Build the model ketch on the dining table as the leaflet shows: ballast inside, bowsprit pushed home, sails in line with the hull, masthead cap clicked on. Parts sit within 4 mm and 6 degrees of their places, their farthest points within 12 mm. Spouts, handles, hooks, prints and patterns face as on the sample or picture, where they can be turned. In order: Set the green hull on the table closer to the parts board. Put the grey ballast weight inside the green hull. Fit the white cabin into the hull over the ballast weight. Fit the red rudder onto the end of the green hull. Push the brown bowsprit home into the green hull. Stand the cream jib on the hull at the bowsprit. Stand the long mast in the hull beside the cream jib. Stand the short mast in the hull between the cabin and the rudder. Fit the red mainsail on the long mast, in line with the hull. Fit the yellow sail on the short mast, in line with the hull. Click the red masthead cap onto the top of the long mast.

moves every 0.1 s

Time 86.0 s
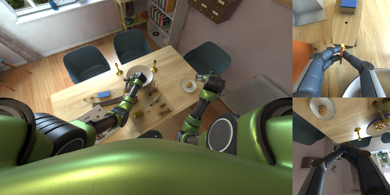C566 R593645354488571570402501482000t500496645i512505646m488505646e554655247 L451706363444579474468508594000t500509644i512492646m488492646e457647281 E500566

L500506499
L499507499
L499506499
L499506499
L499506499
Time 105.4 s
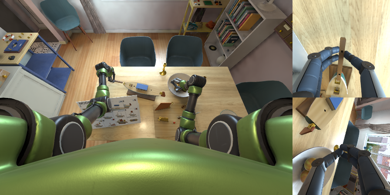C566 R558676360449556565470418548000t500496645i512505646m488505646e559655252 L418710389497599488525513596006t500512646i512489645m488489645e435639296 E500566

R477515498487511518500
R477514498487511518500
R477514498487511518500
R478514498486511518500
R478514498486511518500
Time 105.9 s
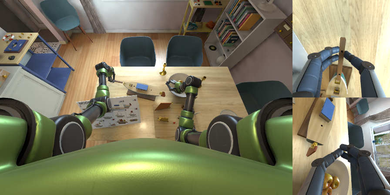C566 R548682360445555563499424565000t500496645i512505646m488505646e559655253 L418710389497599488525513596006t500512646i512489645m488489645e435639296 E500566

R478513498486511518500
R478513498486511518500
R478513498485510517500
R478513498485510517500
R478513498485510517500 Lt500470483i500526486m500526486
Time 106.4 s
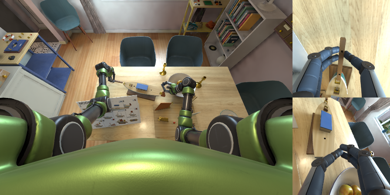C566 R539687359441554561527443577000t500496645i512505646m488505646e559655254 L418710389497599488525513596006t500512646i512489645m488489645e435639296 E500566

R479513498485510517500
R479512498485510517500
R479512499485510517500
R480512499484510517500
R480512500484510517500
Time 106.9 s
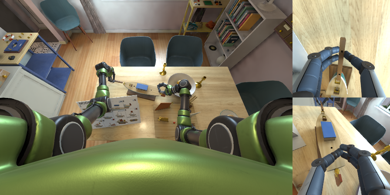C566 R531692359438552558548466581000t500496645i512505646m488505646e559655255 L418710389497599488525513596006t500512646i512489645m488489645e435639296 E500566

R481512500485510516500
R481512501486509515500
R482512502487508513500
R483512503489507511500
R486511504492505508500
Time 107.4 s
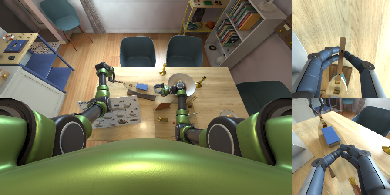C566 R522698360434551556563496578000t500496645i512505646m488505646e559654258 L418710389497599488525513596006t500512646i512489645m488489645e435639296 E500566

R488509505495503505500
R492505504
hold
hold
hold
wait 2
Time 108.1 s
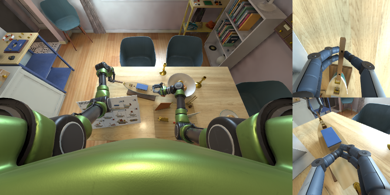C566 R520700362434550555564500577000t500496645i512505646m488505646e559654260 L418710389497599488525513596006t500512646i512489645m488489645e435639296 E500566

hold
hold
R501499498
hold
Lt500470482m500525487
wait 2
R498503500 L500499498502500500500
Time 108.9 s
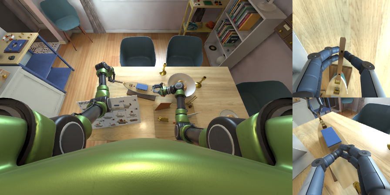C566 R520700361434550555564500577000t500496645i512505646m488505646e559654260 L418710389497599488525513596006t500512645i512489645m488489645e435639296 E500566

R495507500 L501500497504500499500
R491511501 L501500497505500499500
R489514502 L501500496506500499500
R489515502 L501501497507500499500
R490515502 L501501497507500499500
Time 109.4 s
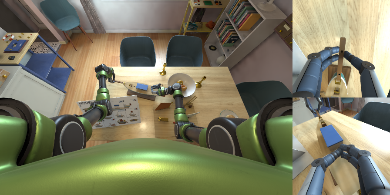C566 R516705363434550555564500577000t500496645i512505646m488505646e559654261 L418711389498600496525505597006t500512645i512489645m488489645e435642291 E500566

R493513501 L501501496507500499500
R495512500 L501500497507500499500
R497510499 L501501496507500499500
R499509499 L503501497506500498500
R501509500 L505501496504500499500t500470482i500525487
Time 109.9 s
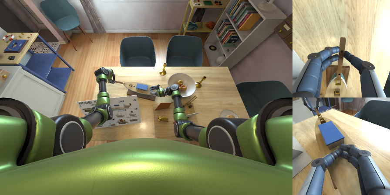C566 R514710363433550555564500577000t500496645i512505646m488505646e558653263 L419711388500600505525495597006t500512645i512489645m488489645e436645285 E500566

R503509500 L507501497
R504509500
R504511499
hold
R503510498
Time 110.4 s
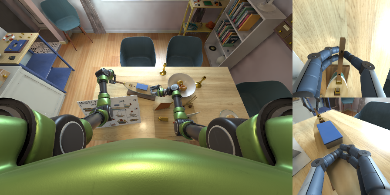C566 R508710367433549556564499577000t500495645i512505646m488501644e551653268 L413712391500600506525494597006t500512645i512489645m488489645e429646288 E500566

hold
Rt500502499m500503502
hold
Rm500504502
hold
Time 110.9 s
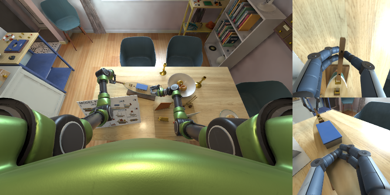C566 R515709367433549556564499577000t500494645i512504646m488500643e559651269 L421710391500600506525494597006t500512645i512489645m488489645e437644287 E500566

Rt500502499i500499500m500505502 L502499500
hold
L503499501
Rt500502499m500506503
L502499500
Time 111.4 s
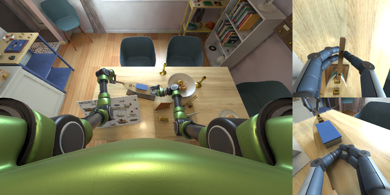C566 R515709367433549556564499577000t500494645i512504646m488499643e559651269 L421710391500600506525494597006t500512645i512489645m488489645e437644287 E500566

Rt500502499
Rm500507503
Rt500501499
hold
Rm500507503
hold
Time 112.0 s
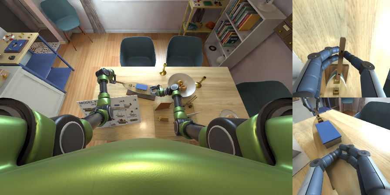C566 R508710367433549556564499577000t500493644i512504646m488499643e551653269 L413712391500600506526494597006t500512645i512489645m488489646e430646288 E500566

hold
Rm500508503
hold
Rt500501499
hold
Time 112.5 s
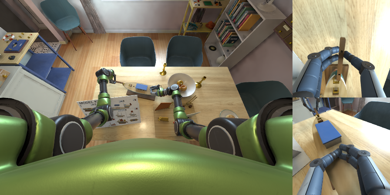C566 R508710367433549556564499577000t500493644i512504646m488500642e552653269 L413712391500600506526494597006t500512645i512489645m488489646e430646288 E500566

hold
hold
Rt500501500m500508504 Lt500469481
Rt500501500
Rt500501500m500509504
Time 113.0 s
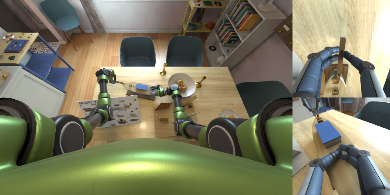C566 R508710367433549556564499577000t500493644i512504646m488500642e552653269 L413712391500600506526494596006t500511645i512489645m488488646e430646288 E500566

Rt500500499
Rt500500499
Rt500499500
hold
hold
Rt500501500
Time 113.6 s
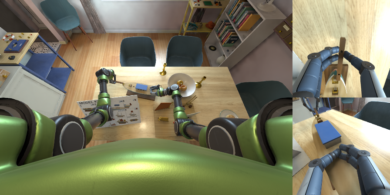C566 R508710367433549556564499577000t500492644i512504646m488500642e551653269 L413712391500600506526494596006t500511645i512489646m488489646e430646288 E500566

hold
hold
hold
hold
L501500498500499500500
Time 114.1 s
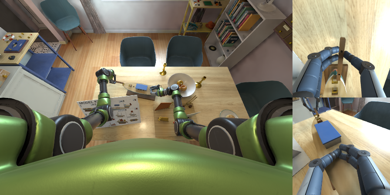C566 R508710367433549556564499577000t500492644i512504646m488500642e551653269 L413712391500600506526494597006t500511645i512489646m488489646e430646288 E500566

L501500497499499500500
Rt500500499 L500501496499498500500
Rt500499500 L501501496
Rt500499500m500510504 L502500496499498500500
Rt500500501 L504500497
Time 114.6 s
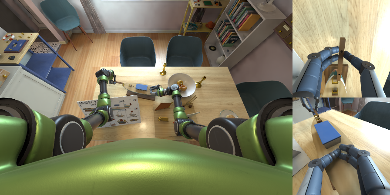C566 R508711367433549556564499577000t500491644i512504646m488500642e551653269 L413712390500600505523495597006t500511645i512489646m488489646e430646287 E500566

L507500497
Rt500501500 L509500498
L510500498499500499500
Rm500509504 L510500498
L509500498
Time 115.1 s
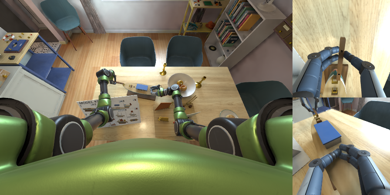C566 R509711367434550556564499577000t500492644i512504646m488501642e552653268 L414712389500600504523496597006t500511645i512489646m488488646e430646286 E500566

Rm500508504
hold
hold
hold
hold
Rm500507505
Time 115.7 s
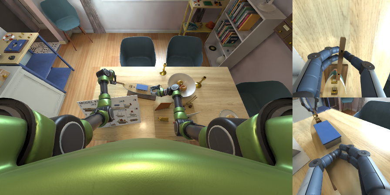C566 R509711367434550556564499577000t500492644i512504646m488502641e552653268 L415712389500600504523496597006t500511645i512489646m488488646e431647286 E500566

Rt500501500
L507500499
hold
Rm500506504 Li500524488
L504500500
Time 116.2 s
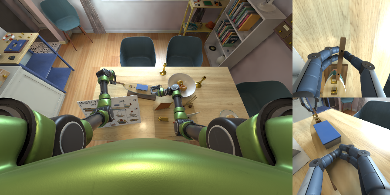C566 R509711367434550556564499577000t500493644i512504646m488501642e552653268 L415712389500600504523496597006t500511645i512489646m488488646e431647286 E500566

Rt500501500 L501500501
L498500501
L497500502
L497500501
hold
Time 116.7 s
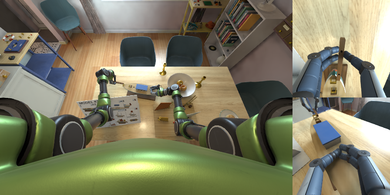C566 R515711365433549556564499577000t500493644i512504646m488500641e559653266 L421712387501600504523496597006t500511645i512488646m488488646e437646285 E500566

hold
L500499500
hold
hold
hold
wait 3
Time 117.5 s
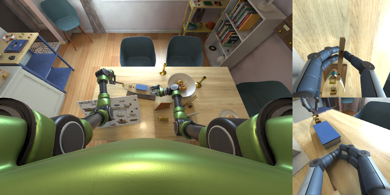C566 R508711367433549556564499577000t500492644i512504646m488500642e551653269 L413712389501600504523496597006t500511645i512488646m488488646e430646287 E500566

hold
hold
hold
hold
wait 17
L501500497
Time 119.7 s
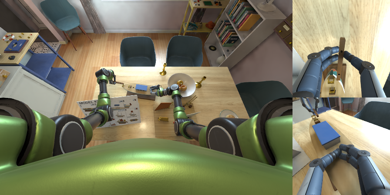C566 R508711367433549556564499577000t500492644i512504646m488500642e551653269 L413712389501600504523496597006t500511645i512488646m488488646e430646287 E500566

L500500495500499500500
L500500494
L500499494500498500500
L500499494
Rm500508504 L500499493500498501500
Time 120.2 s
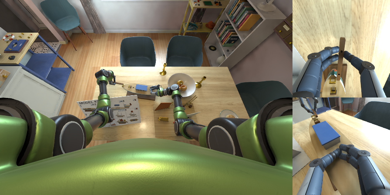C566 R508711367433549556564499577000t500492644i512504646m488500642e551653269 L413712387501600504521496598006t500511645i512488646m488488646e430647285 E500566

L500500493
L501500493499498501500
L501499493
L502499494
L503499494
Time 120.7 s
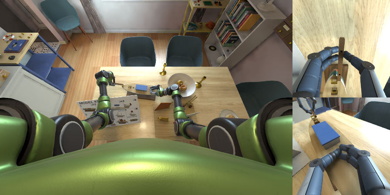C566 R508711367433549556564499577000t500492644i512504646m488500642e551653269 L412712385500600503519497598006t500511645i512488646m488489646e431648283 E500566

L505499496
L507500497500500500500
L508500498
L508499498500500499500
L507499498
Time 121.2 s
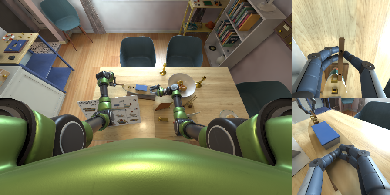C566 R508710367433549556564499577000t500492644i512504646m488500642e551653269 L414712384501600503518497598006t500511645i512488646m488489646e431649281 E500566

hold
hold
hold
hold
Rm500508504 Li500526487m500525487
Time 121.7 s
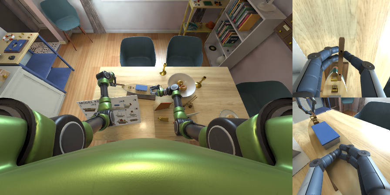C566 R508710367433549556564499577000t500492644i512504646m488500642e551653269 L415712383501600503518497598006t500511645i512488646m488489646e432649281 E500566

hold
hold
hold
hold
hold
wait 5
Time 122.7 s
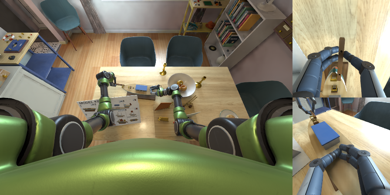C566 R508710367433549556564499577000t500492644i512504646m488500642e551653269 L415712383501600503519497598006t500511645i512488646m488488646e432649281 E500566

L497499501
L492499502
L490499503
L491499503
L494499502
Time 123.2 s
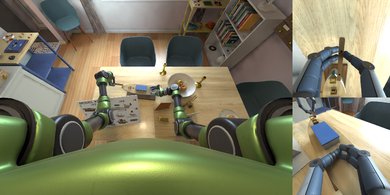C566 R508710367433549556564499577000t500492644i512504646m488500642e551653269 L412712384501600503519497598006t500511645i512488646m488488646e430648282 E500566

hold
hold
Rt500501500
hold
Rt500501499
Rt500501499
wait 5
Rm500509504
hold
hold
hold
hold
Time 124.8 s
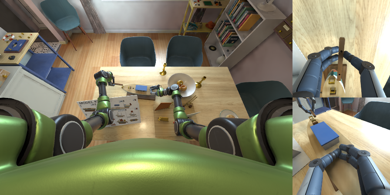C566 R508711367433549556564499577000t500492644i512504646m488500642e551653269 L411712385501600503519497598006t500511645i512488646m488488646e430648283 E500566

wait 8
Rt500501500
hold
hold
L502500499
L502500498499499500500
L501500497498499500500
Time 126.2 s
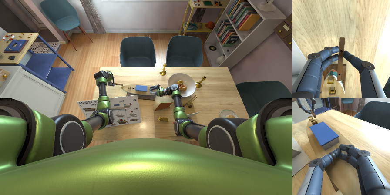C566 R508711367433549556564499577000t500492645i512504646m488499642e551653269 L411712384502600503518497598006t500511645i512488646m488488646e430648283 E500566

L501499496498499501500
L501499496498499501500
L501499496498499501500
L501499496498499501500
L502499496498499501500
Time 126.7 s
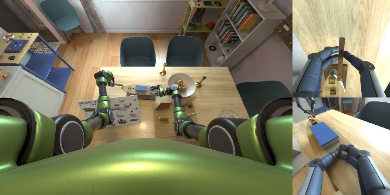C566 R508711367433549556564499577000t500492645i512504646m488499641e551653269 L411712383501600500517500599006t500511645i512488646m488488646e430648283 E500566

L502499496497500501500
L501499496497500501500
L501499496498499501500
L501500496498499501500i500526486
Rt500501499 L501500496498499501500
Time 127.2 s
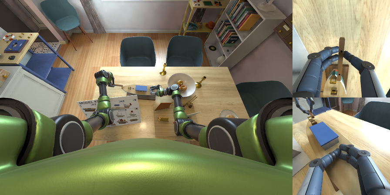C566 R508711367433549556564499577000t500492645i512504646m488499641e551653269 L411712381499600496516504599006t500511645i512488646m488488646e431648282 E500566

L501500496498499501500
L501499496498499501500
L502499496498499501500
L502499496498499501500
L502500496497499501500
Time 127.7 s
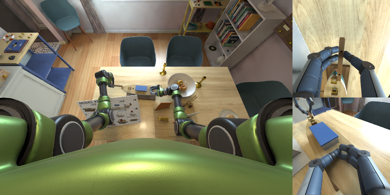C566 R508711367433549556564499577000t500492644i512504646m488499641e551653269 L411712379498600494514507599006t500511645i512488646m488488646e431648282 E500566

L502500496
L503499497498500501500
L505499497
L507499497
L508500497
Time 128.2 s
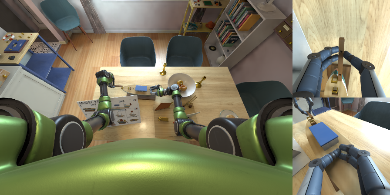C566 R508710367433549556564499577000t500492644i512504646m488499641e551653269 L412712378498600491514509599006t500511645i512488646m488489646e431648282 E500566

L508499498500500499500
L507499499
L505499499
hold
hold
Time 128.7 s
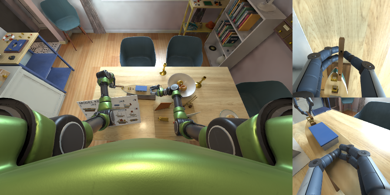C566 R508710367433549556564499577000t500492644i512504646m488500641e551653269 L414712378499600491514509599006t500511645i512488646m488489646e432649281 E500566

hold
hold
hold
hold
hold
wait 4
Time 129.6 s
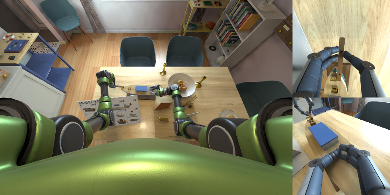C566 R508710367433549556564499577000t500492644i512504646m488499641e551653269 L414712378499600491514509599006t500511645i512488646m488488646e432649281 E500566

hold
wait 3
L497499501
L493499502
L491499503
L492499502
